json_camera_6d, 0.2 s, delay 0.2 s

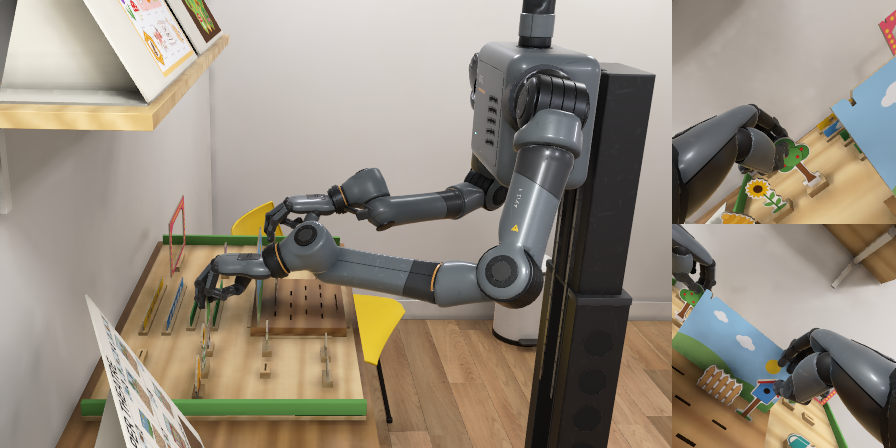R -115 36 1678, -52 82 23, -85 -46 -26, 21, tips 17 36 123, 26 74 124, 6 73 124, -12 33 67. L -224 144 1430, -48 83 29, 88 47 11, 0, tips 21 -57 114, 25 -68 125, 6 -65 128, -12 -33 68. Base. Camera 704, 3 -95 -31
{"right": {"position": [-0.115, 0.036, 1.678], "rotation": [0.113, 0.328, -0.938, -0.846, -0.463, -0.264], "gripper": 0.021, "thumb": [0.017, 0.036, 0.123], "index": [0.026, 0.074, 0.124], "middle": [0.006, 0.073, 0.124], "ring": [-0.012, 0.033, 0.067]}, "left": {"position": [-0.224, 0.144, 1.430], "rotation": [0.043, -0.313, 0.949, 0.876, 0.468, 0.115], "gripper": 0.000, "thumb": [0.021, -0.057, 0.114], "index": [0.025, -0.068, 0.125], "middle": [0.006, -0.065, 0.128], "ring": [-0.012, -0.033, 0.068]}, "base": [0.000, 0.000, 0.000]}

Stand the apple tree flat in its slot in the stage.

{"right": {"position": [-0.151, -0.032, 1.691], "rotation": [0.119, 0.324, -0.939, -0.868, -0.425, -0.257], "gripper": 0.021, "thumb": [0.017, 0.036, 0.123], "index": [0.026, 0.073, 0.124], "middle": [0.006, 0.073, 0.125], "ring": [-0.012, 0.033, 0.068]}, "left": {"position": [-0.179, 0.089, 1.417], "rotation": [0.034, -0.313, 0.949, 0.876, 0.467, 0.123], "gripper": 0.000, "thumb": [0.024, -0.073, 0.103], "index": [0.024, -0.056, 0.122], "middle": [0.006, -0.055, 0.125], "ring": [-0.012, -0.033, 0.068]}, "base": [0.000, 0.000, 0.000]}
